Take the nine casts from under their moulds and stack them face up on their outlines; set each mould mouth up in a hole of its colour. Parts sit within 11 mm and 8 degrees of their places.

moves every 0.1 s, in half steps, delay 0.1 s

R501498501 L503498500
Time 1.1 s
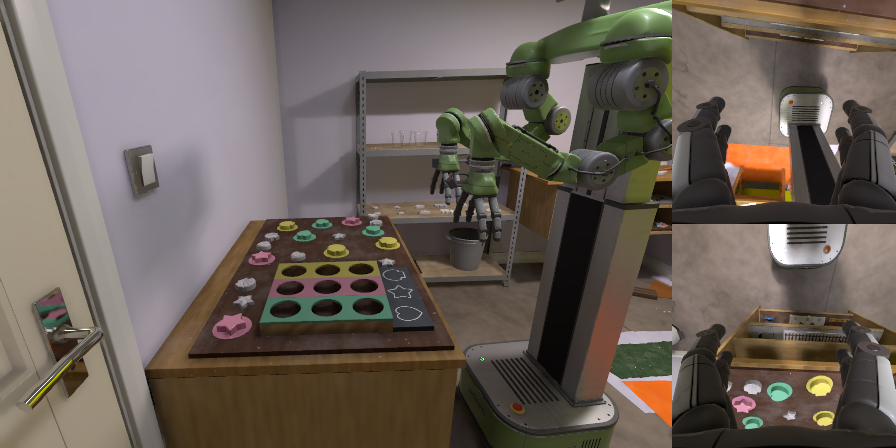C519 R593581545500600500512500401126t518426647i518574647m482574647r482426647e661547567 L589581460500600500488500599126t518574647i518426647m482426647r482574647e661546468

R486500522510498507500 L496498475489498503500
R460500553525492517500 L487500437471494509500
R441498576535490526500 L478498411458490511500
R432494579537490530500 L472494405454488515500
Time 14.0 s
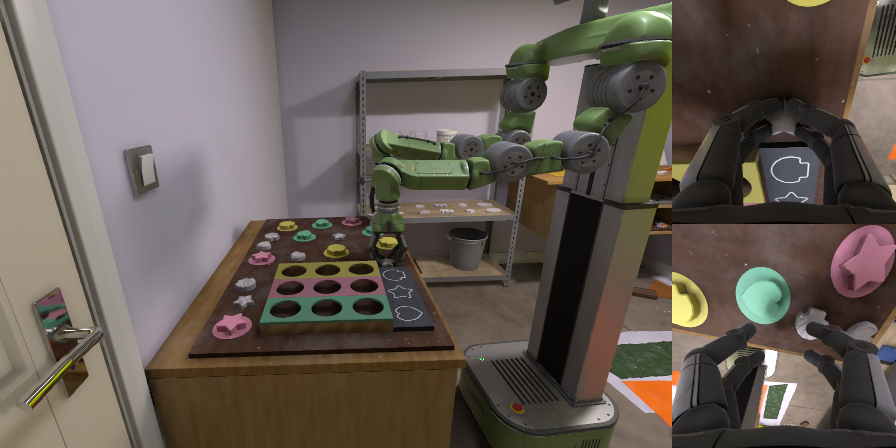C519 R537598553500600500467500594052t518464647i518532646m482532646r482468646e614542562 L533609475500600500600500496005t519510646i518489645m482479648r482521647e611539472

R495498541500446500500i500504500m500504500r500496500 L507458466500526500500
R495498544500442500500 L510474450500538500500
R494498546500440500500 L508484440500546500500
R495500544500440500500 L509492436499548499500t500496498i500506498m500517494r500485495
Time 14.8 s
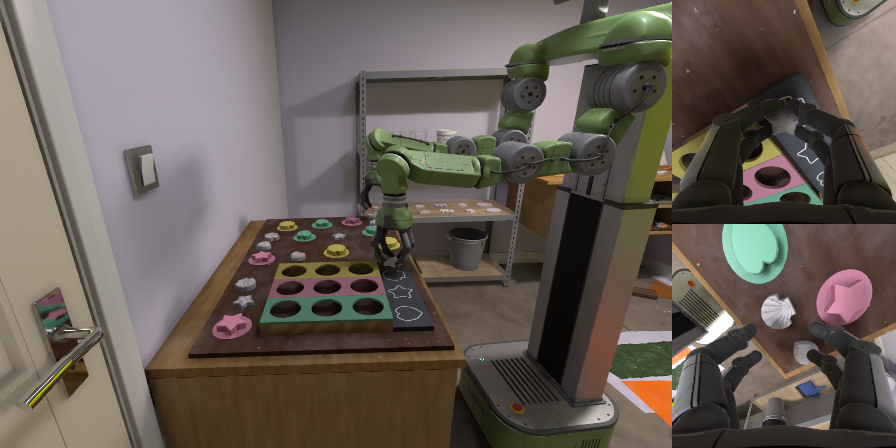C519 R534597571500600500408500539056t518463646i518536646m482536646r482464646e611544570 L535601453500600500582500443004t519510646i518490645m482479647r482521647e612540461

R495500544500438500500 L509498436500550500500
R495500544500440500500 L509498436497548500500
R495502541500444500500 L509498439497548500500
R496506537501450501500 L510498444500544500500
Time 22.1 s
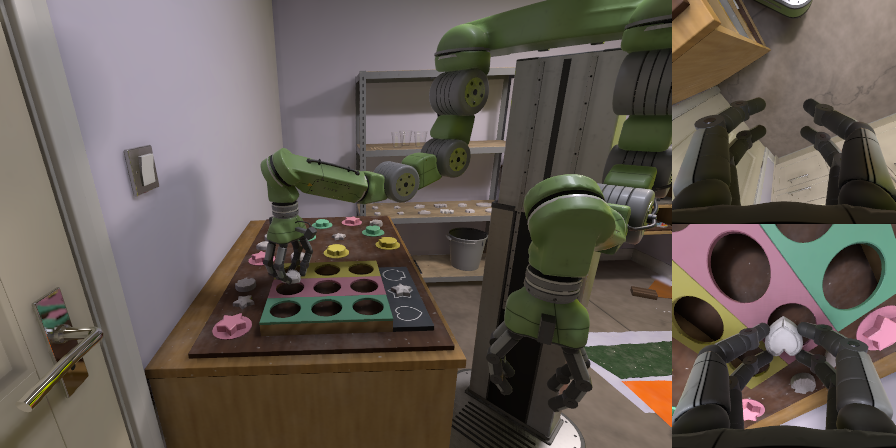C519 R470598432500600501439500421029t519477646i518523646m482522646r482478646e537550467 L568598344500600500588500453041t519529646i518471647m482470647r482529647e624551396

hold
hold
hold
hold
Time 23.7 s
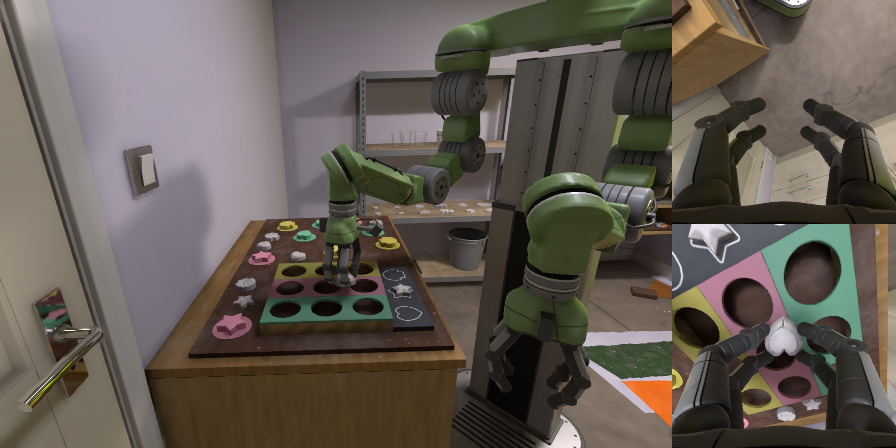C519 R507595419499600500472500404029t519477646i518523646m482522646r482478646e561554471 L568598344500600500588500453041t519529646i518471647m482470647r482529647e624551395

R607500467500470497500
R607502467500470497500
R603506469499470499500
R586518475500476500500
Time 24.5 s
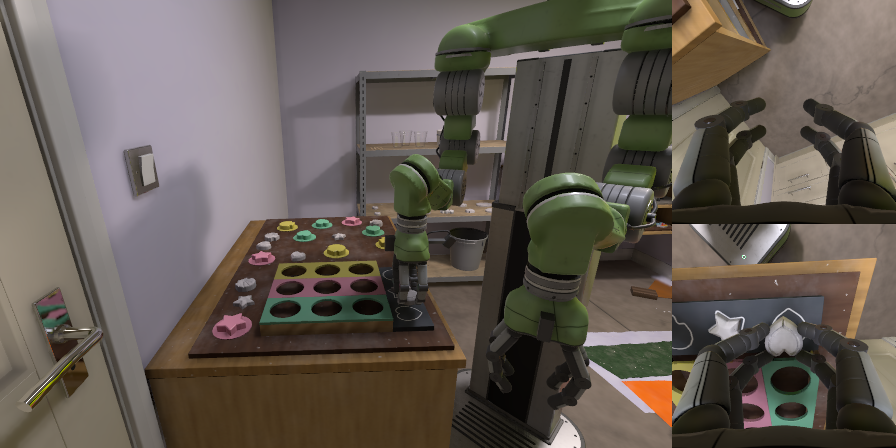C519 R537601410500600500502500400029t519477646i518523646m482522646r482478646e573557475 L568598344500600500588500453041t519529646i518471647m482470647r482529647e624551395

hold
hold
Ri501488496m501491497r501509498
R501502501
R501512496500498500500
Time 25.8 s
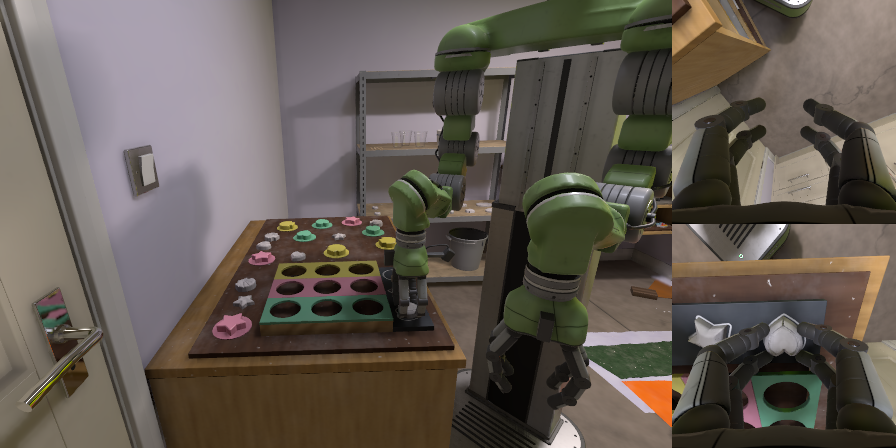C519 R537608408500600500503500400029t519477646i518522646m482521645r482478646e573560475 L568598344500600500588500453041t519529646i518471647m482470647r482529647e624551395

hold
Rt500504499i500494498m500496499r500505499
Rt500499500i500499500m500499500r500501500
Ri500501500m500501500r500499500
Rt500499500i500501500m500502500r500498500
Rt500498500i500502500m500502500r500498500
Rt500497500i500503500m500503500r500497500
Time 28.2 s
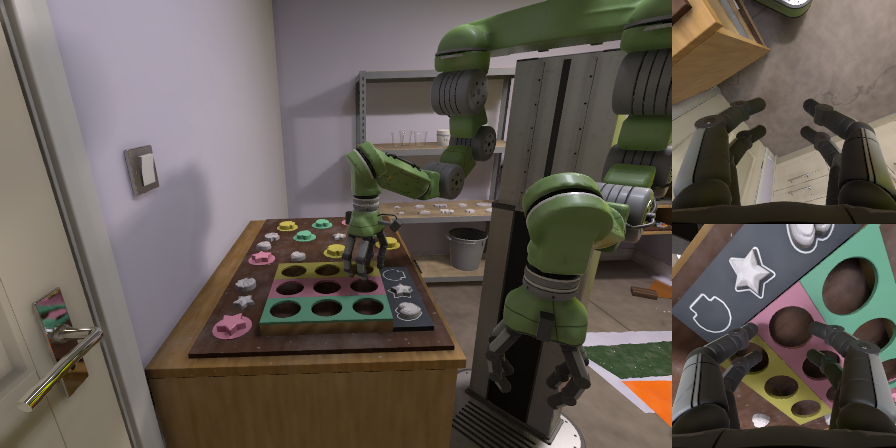C519 R512596436500600499435500424056t519464647i518536647m482536647r482464646e570553482 L568598344500600500588500453041t519529646i518471647m482470647r482529647e624551395

R428498583501562501500
R428498583501562501500
R427498585501562501500
R427498585501562501500
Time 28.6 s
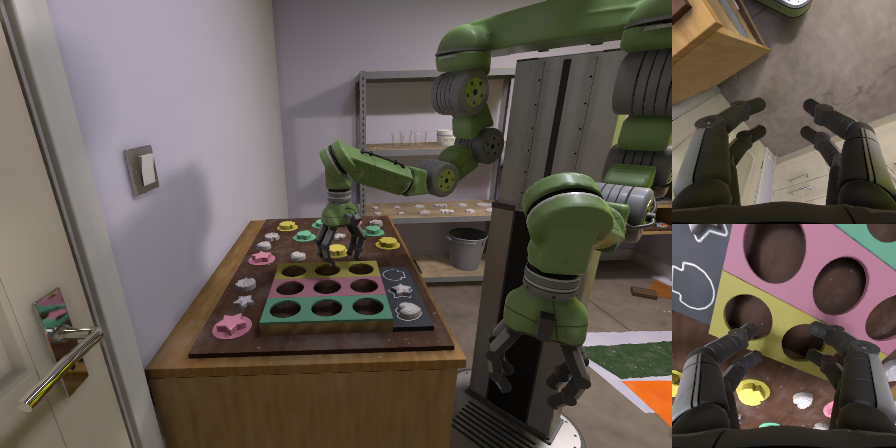C519 R496596454501600500408500460056t519464647i518536647m482536647r482464646e564551484 L568598344500600500588500453041t519529646i518471647m482470647r482529647e624551395

R427498585500562503500
R427498582500562503500e448494510
R427498582501562501500e441494512
R430500582501562501500e441490515
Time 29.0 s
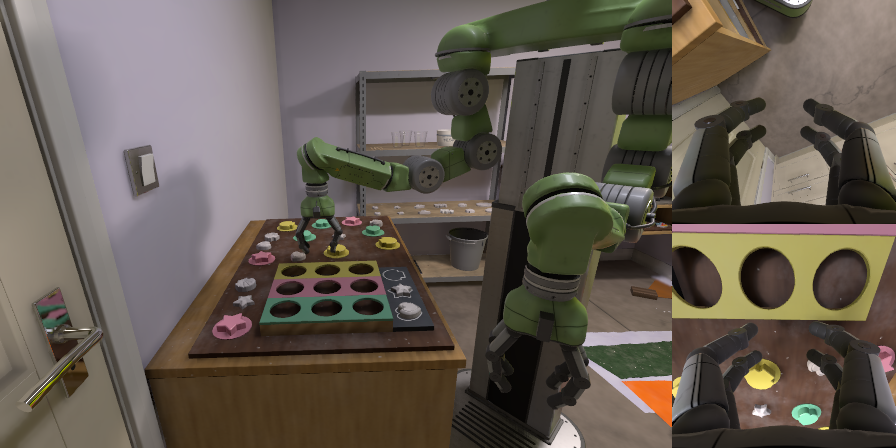C519 R481596471501600499400501504056t519464647i518536647m482536647r482464646e553549486 L568598344500600500588500453041t519529646i518471647m482470647r482529647e624552395

R434500577501558501500e444488517
R443508564500548503500
R456520549502536504500
R473524530503522503500
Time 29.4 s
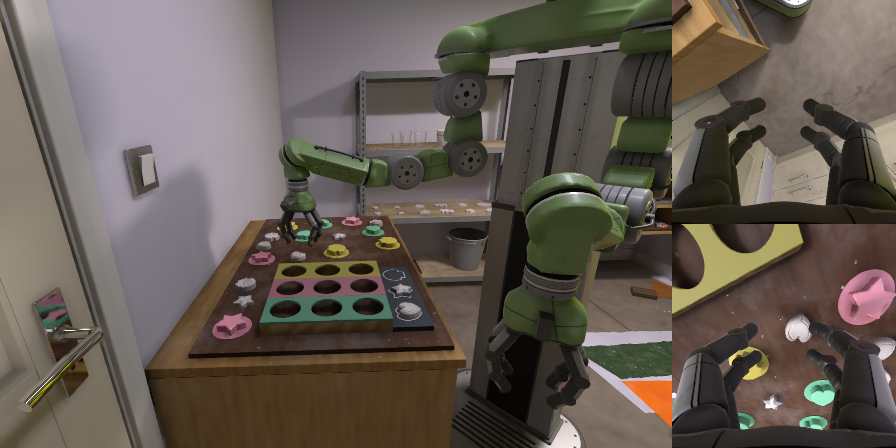C519 R468598486501600499409501541056t519464647i518536647m482536647r482464646e543547489 L568598344500600500588500453041t519529646i518471647m482470647r482529647e624552395

R489516512501510501500
R500506500
R503502497
hold
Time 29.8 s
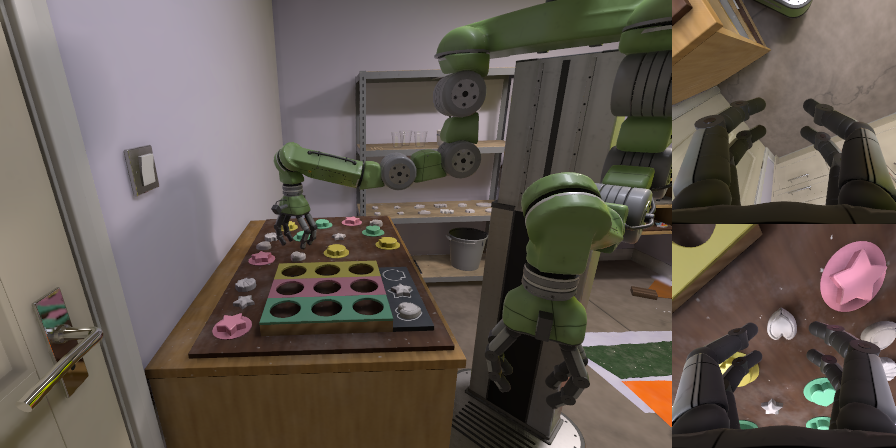C519 R466601489500600500412500548056t519464647i518536647m482536647r482464646e542548490 L568598344500600500588500453041t519529646i518471647m482470647r482529647e624552395

hold
hold
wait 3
R504498498
hold
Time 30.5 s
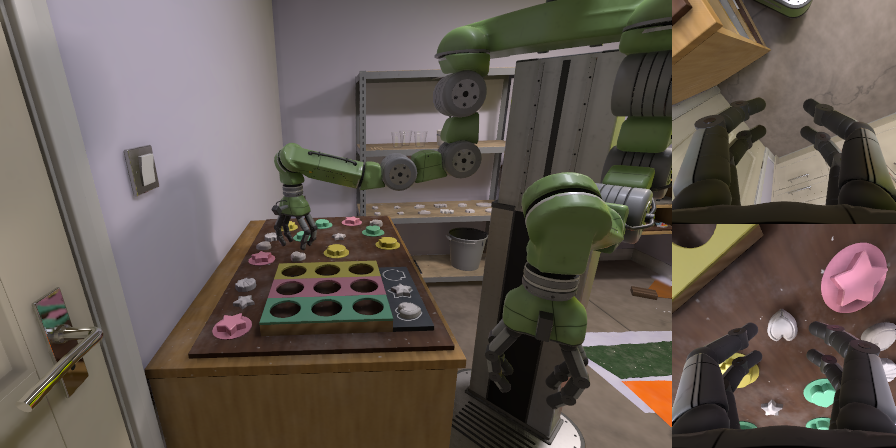C519 R465601489500600500412500548056t519464647i518536647m482536647r482464646e542548490 L568598344500600500588500453041t519529646i518471647m482470647r482529647e624552395

hold
hold
R503516500
R506534500
R506540500
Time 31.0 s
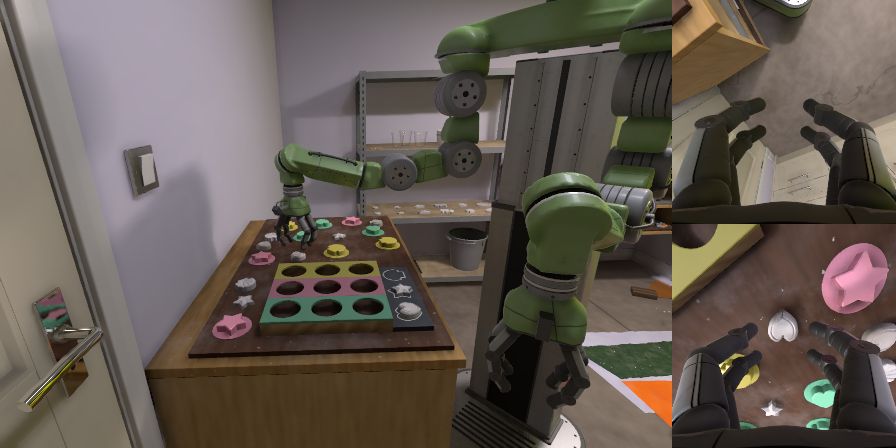C519 R466603489500600500412500548056t519464647i518536647m482536647r482464646e543550490 L568598344500600500588500453041t519529646i518471647m482470647r482529647e624552395

R504534498
R503526500
R503516500
hold
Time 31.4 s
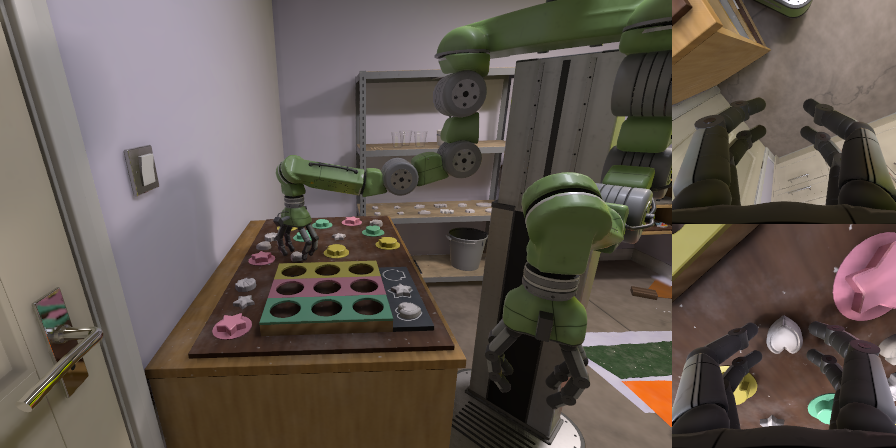C519 R466610489500600500412500548056t519464647i518536647m482536647r482464646e543552490 L568598344500600500588500453041t519529646i518471647m482470647r482529647e624552395

hold
hold
Rt500506500i500494500m500494500r500505500
Rt500511500i500488500m500489500r500511500
Rt500512500i500488500m500488500r500512500
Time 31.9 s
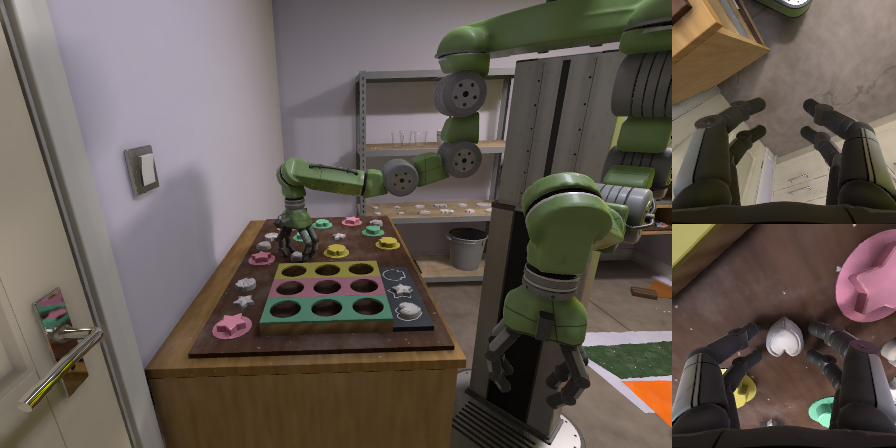C519 R466611489500600500412500548050t519467647i518533647m482533647r482466646e543552490 L568598344500600500588500453041t519529646i518471647m482470647r482529647e624552395

Rt500501499i500498499m500496499r500504500
Rt500505499i500493498m500493498r500506499
Rt500503500i500497500m500497500r500502500
Ri500496500m500496500r500504500
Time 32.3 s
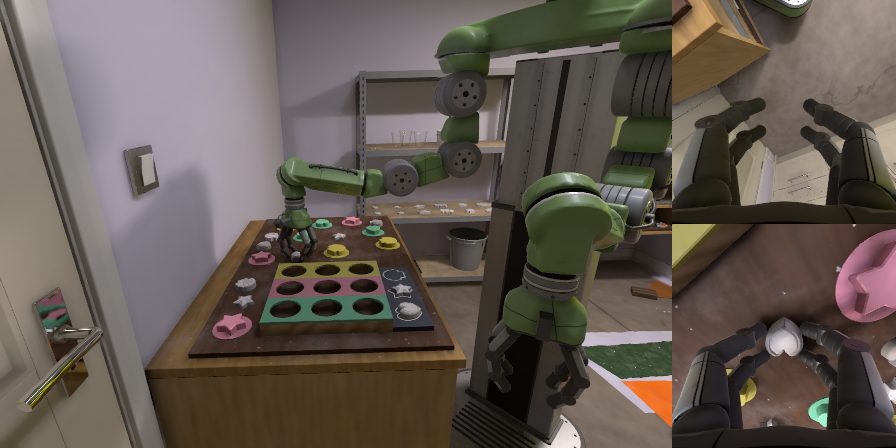C519 R466611489500600500412500548033t519475646i518524646m482524646r482475646e543552490 L568598344500600500588500453041t519529646i518471647m482470647r482529647e624552395

Rt499500500i500499500m500499500r500502500
Rt500504498i500493498m500494498r500507498
Rt500508497i500488496m500489496r500511496
R503482500t500509497i500488496m500488496r500512496
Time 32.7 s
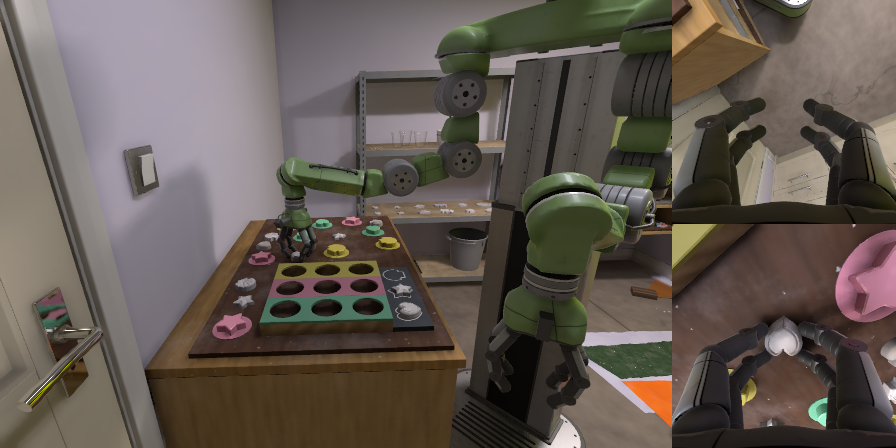C519 R466611489500600500412500548030t518476646i518523646m482522646r482477646e543552490 L568598344500600500588500453041t519529646i518471647m482470647r482529647e624552395

R505448497500498500500
R519430482500486500500t500507498
R540438458500470500500
R557460439500454500500
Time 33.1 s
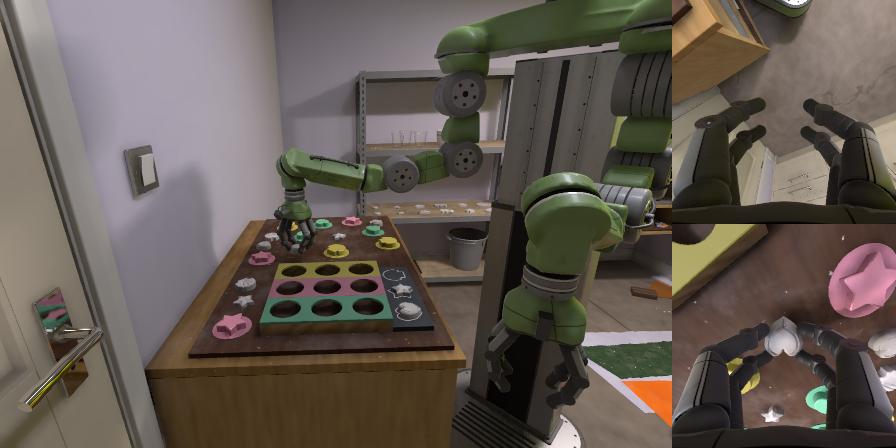C519 R468601486500600500409500542029t519477646i518522646m482521645r482478646e546548488 L568598344500600500588500453041t519529646i518471647m482470647r482529647e624552395

R568480427501444499500
R572492419501440499500
R573498418500438497500
R573500418499438499500
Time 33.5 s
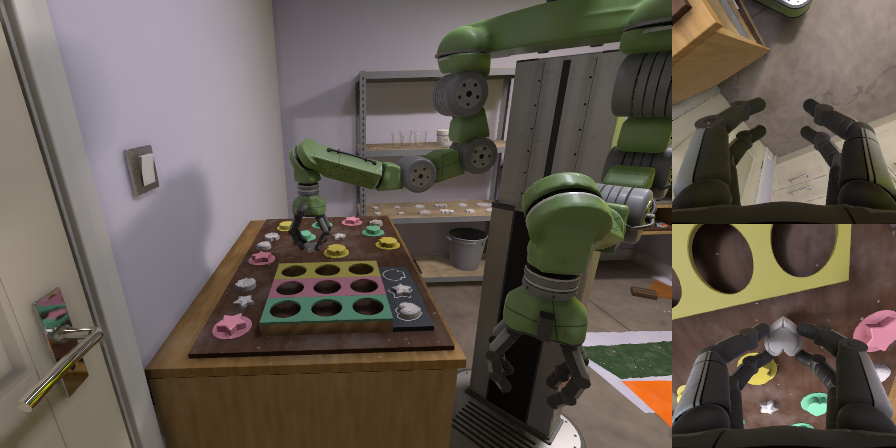C519 R482597471499600501400499503029t519477646i518522646m482521645r482478646e558550485 L568598344500600500588500453041t519529646i518471647m482470647r482529647e624552395

R575502419499438499500
R575502419500440497500
R573500418500440497500
R573500418499438499500
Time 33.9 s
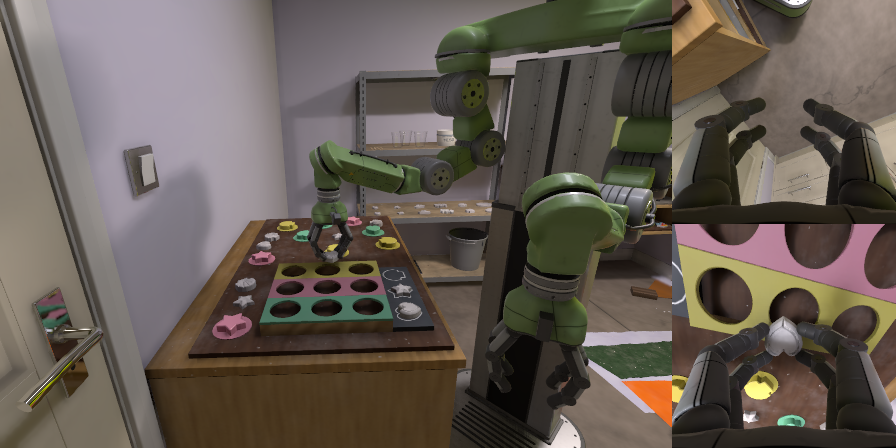C519 R496597454499600501408500461029t519477646i518522646m482521645r482478646e567551483 L568598344500600500588500453041t519529646i518471647m482470647r482529647e624552395

R573500418499438499500
R573500421499438499500
R573500421500438497500
R575500419499438499500
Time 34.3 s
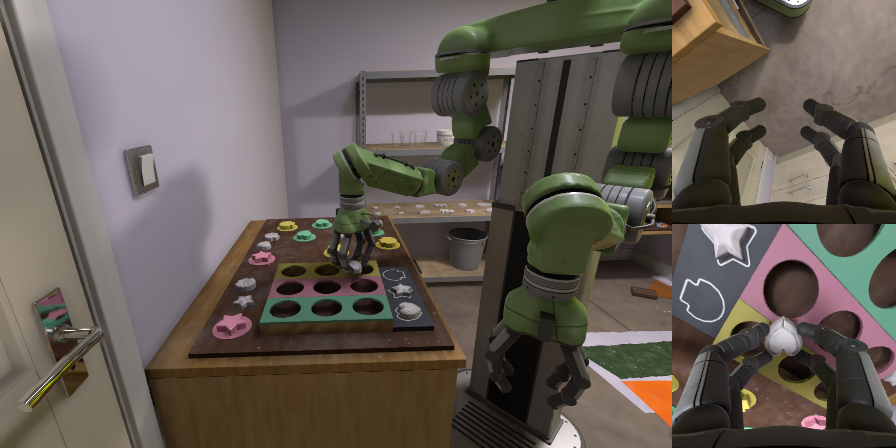C519 R511597437499600500434500425029t519477646i518522646m482521645r482478646e571551482 L568598344500600500588500453041t519529646i518471647m482470647r482529647e624552395

R573500418499438499500
R572500419499440499500
R571500421499440499500
R567500428499446499500
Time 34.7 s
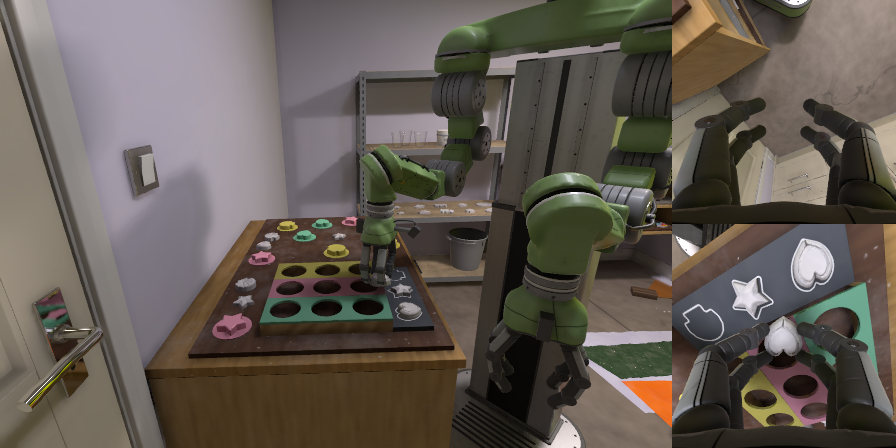C519 R526597420499600500472500404029t519477646i518522646m482521645r482478646e572552478 L568598344500600500588500453041t519529646i518471647m482470647r482529647e624552395

R557500439499452499500
R541500457500466500500
R523500477500482500500
R508498494499494499500
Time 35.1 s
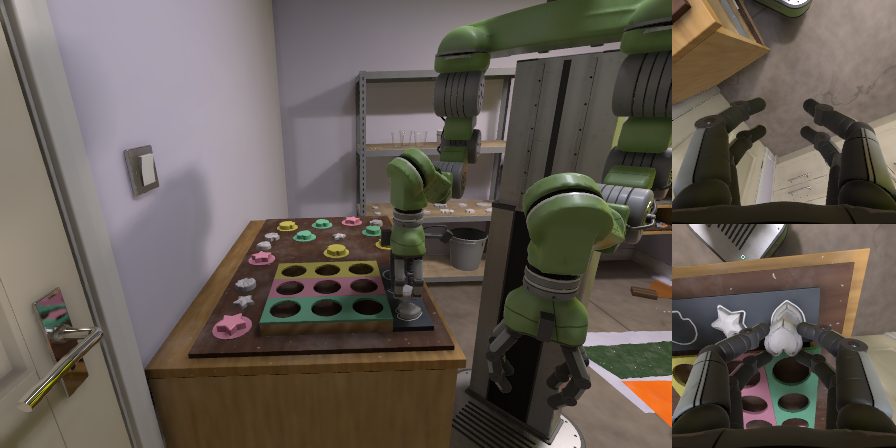C519 R536598408499600501502501400029t519477646i518522646m482521645r482478646e572552474 L568598344500600500588500453041t519529646i518471647m482470647r482529647e624552395

R503498500499498499500
hold
hold
hold
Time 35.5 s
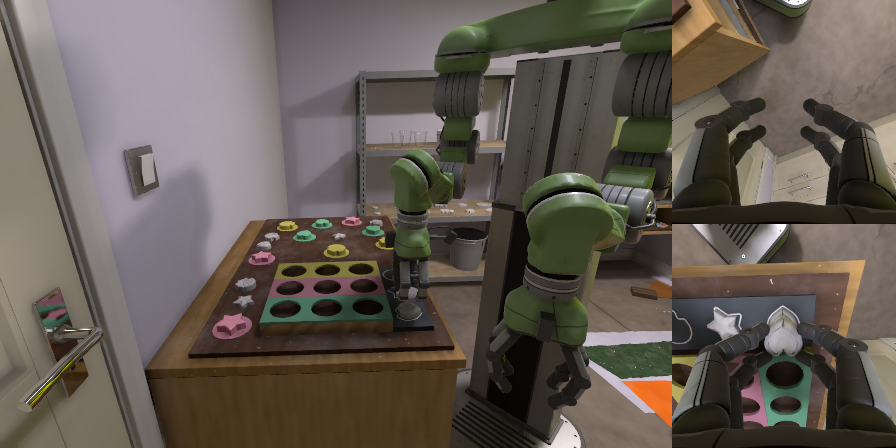C519 R536597408500600500503500400029t519477646i518522646m482521645r482478646e572552474 L568598344500600500588500453041t519529646i518471647m482470647r482529647e624552395

hold
hold
R500498503
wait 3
R500510503500498500500
R500522503499496499500
R500526503499496499500
R502522504500496500500
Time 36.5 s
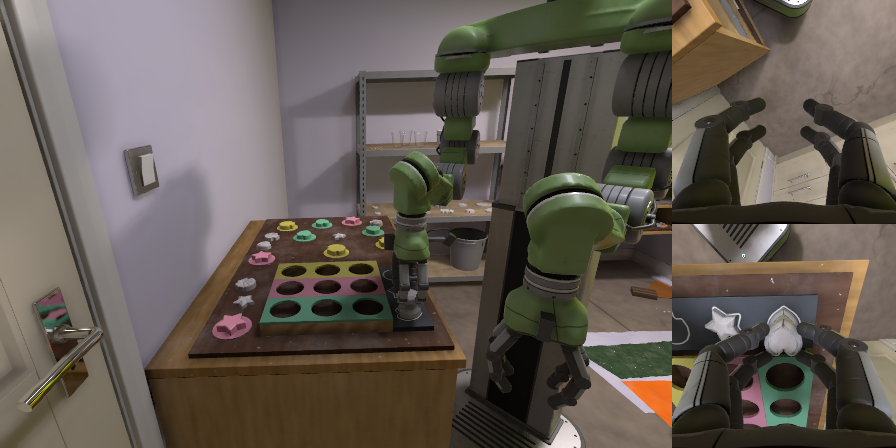C519 R536600408500600500505500400029t519477646i518522646m482521645r482478646e572554474 L568598344500600500588500453041t519529646i518471647m482470647r482529647e624552395

R503516503
R501510501
hold
hold
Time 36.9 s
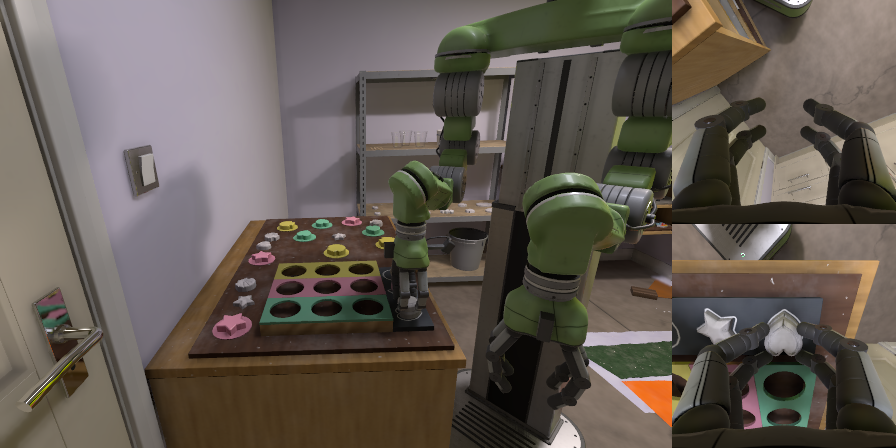C519 R536604408500600500506500400029t519477646i518522646m482521645r482478646e573555475 L568598344500600500588500453041t519529646i518471647m482470647r482529647e624552395

hold
Rt500504499i500494498m500495499r500505499
Rt500500499i500499500m500499500r500501500
Rt500499500i500501500m500501500r500499500
Rt500498500i500502500m500502500r500499500
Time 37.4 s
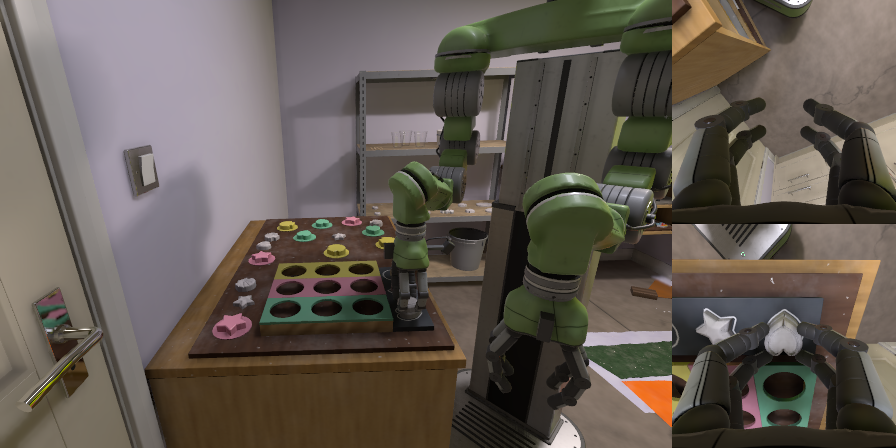C519 R536604408500600500506500400031t519476646i518523646m482522646r482477646e573555475 L568598344500600500588500453041t519529646i518471647m482470647r482529647e624552395

R501500501t500498500i500502500m500502500r500498500
Rt500497500i500503500m500503500r500497500
Rt500492500i500509500m500509500r500491500
Rt500491500i500510500m500511500r500490500
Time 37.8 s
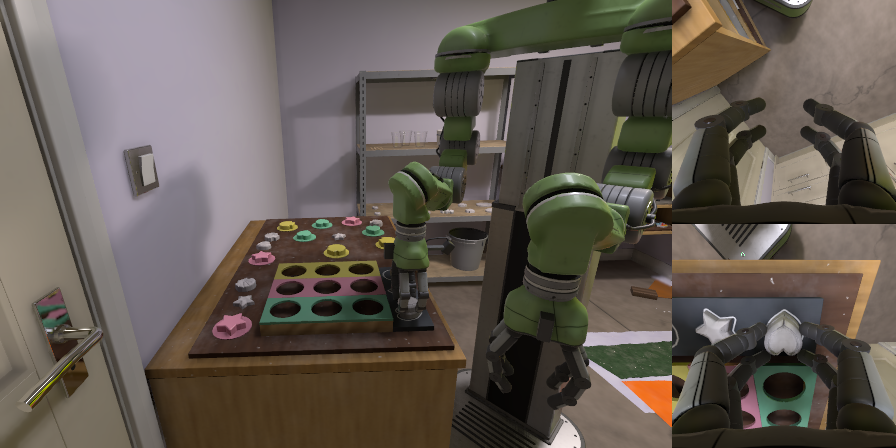C519 R536604408500600500506500400037t519473646i518526646m482525646r482474646e573555475 L568598344500600500588500453041t519529646i518471647m482470647r482529647e624552395

hold
hold
Rt500499501m500502501
Ri500501501
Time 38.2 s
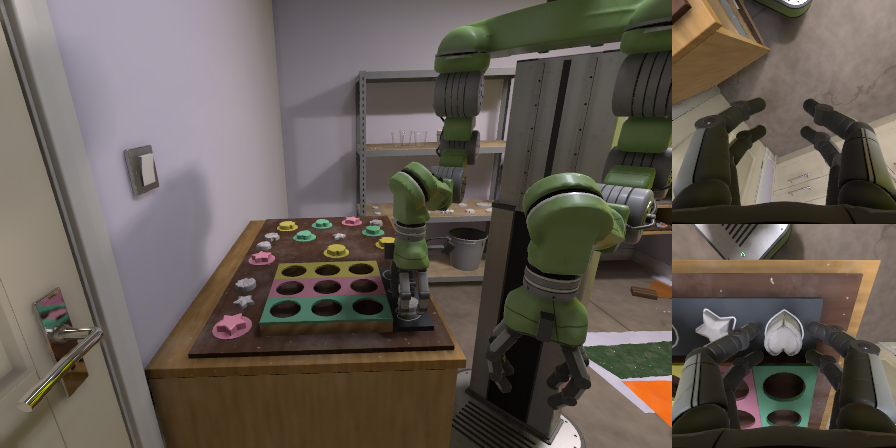C519 R536604408500600500506500400054t519465646i518535646m482535646r482465646e573555475 L568598344500600500588500453041t519529646i518471647m482470647r482529647e624552395

R499480504500502500500
R495446509
R477430525500508500500
R453442549500518500500e491476510
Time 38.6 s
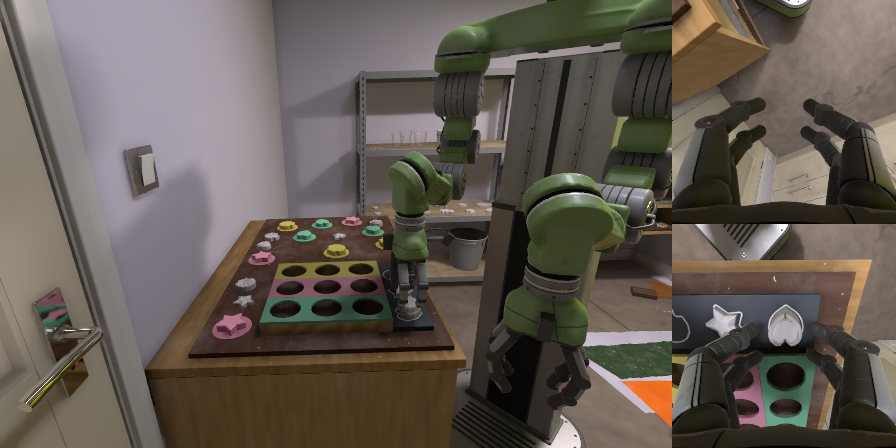C519 R534595410500600500504500400055t519465647i518536647m482535647r482465646e572551475 L568598344500600500588500453041t519529646i518471647m482470647r482529647e624552395

R433466572500524500500e491494519
R424486582500528500500e490502520
R421496582500528500500e488502516
R421500582503528500500e485502514
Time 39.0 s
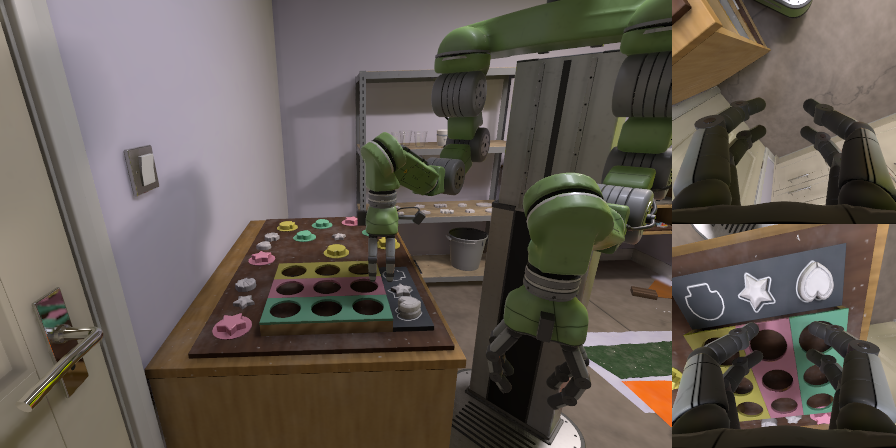C519 R519591426501600499485499401055t519465647i518536647m482535647r482465646e570550479 L568598344500600500588500453041t519529646i518471647m482470647r482529647e624552395

R422500581501528501500e481500510
R422500581501530501500e478500507
R421500582501530501500e469504505 Le499498499
R421498582501528501500e466498505
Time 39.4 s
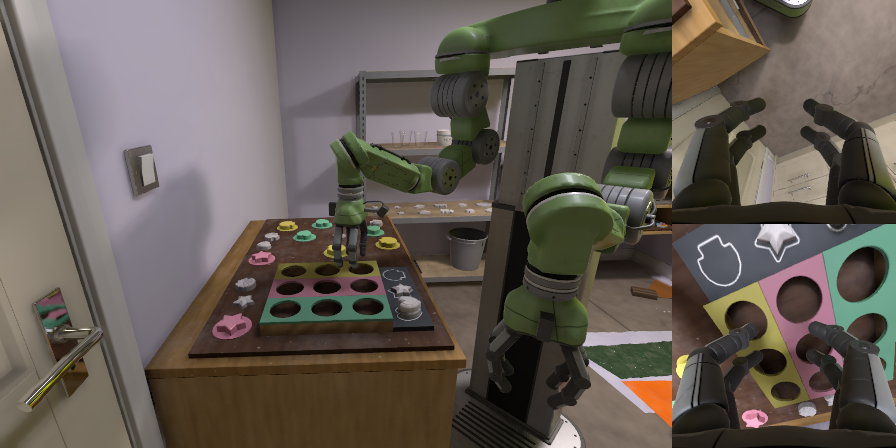C519 R503591442501600499464500407055t519465647i518536647m482535647r482465646e566550481 L568598344500600500588500453041t519529646i518471647m482470647r482529647e624552395

R421498582501528501500e462494506
R421500582501528501500e456494507
R421500582501528501500e449498509
R421500580501528501500e444498509 Le499500499
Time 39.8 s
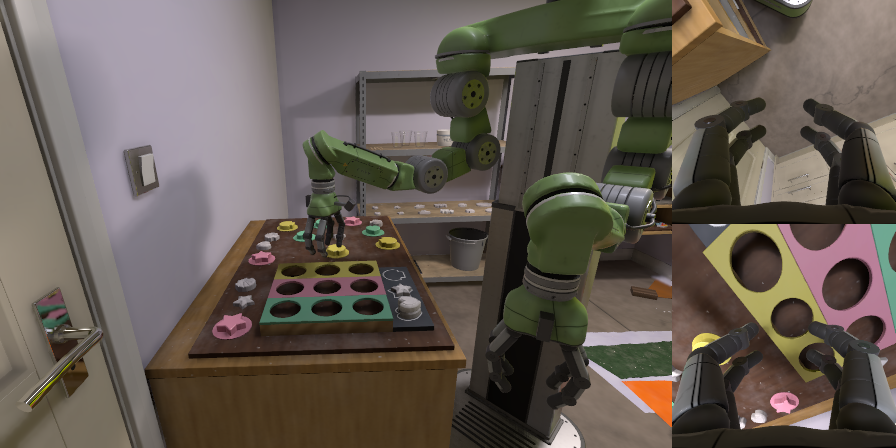C519 R486591460501600499446500416055t519465647i518536647m482535647r482465646e556549482 L568598344500600500588500453041t519529646i518471647m482470647r482529647e624552395

R421498580501528501500
R421498580500530503500
R422498581500530503500
R422498581501528501500
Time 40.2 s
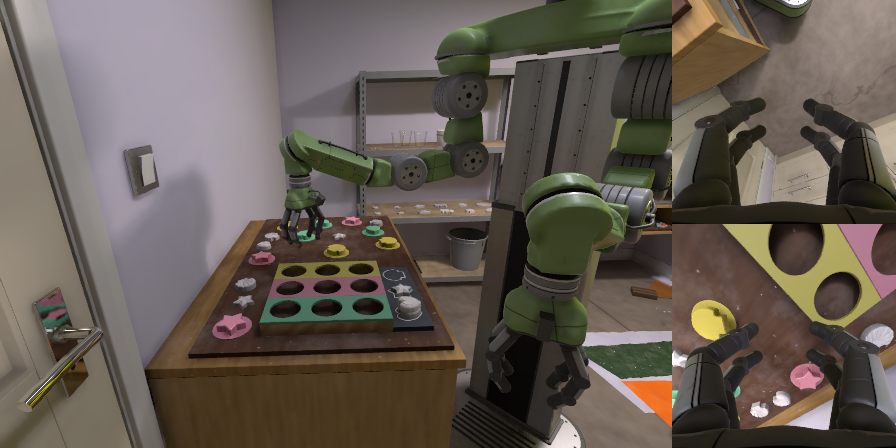C519 R470591476501600499430500429055t519465647i518536647m482535647r482465646e544547486 L568598344500600500588500453041t519529646i518471647m482470647r482529647e624551395

R421498582503528503500
R420498581502528504500
R421498580500528503500
R421496580501528501500
